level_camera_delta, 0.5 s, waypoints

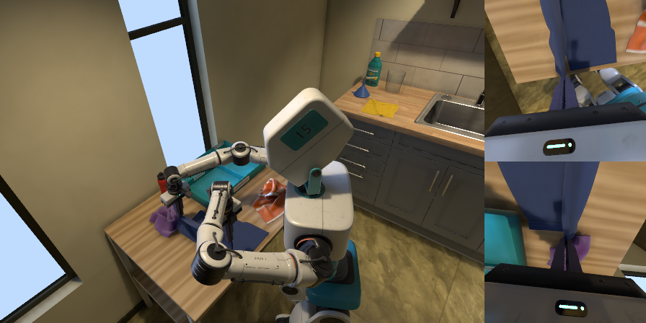R -368 1023 934, -10 99 9, -68 0 -73, 5. L -118 936 714, 0 100 0, 68 0 73, 3. Base. Camera 1132, -4 62 79, 100 7 0

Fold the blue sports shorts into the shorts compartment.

R495500485500497501495 L499500491500498500502 B500500496
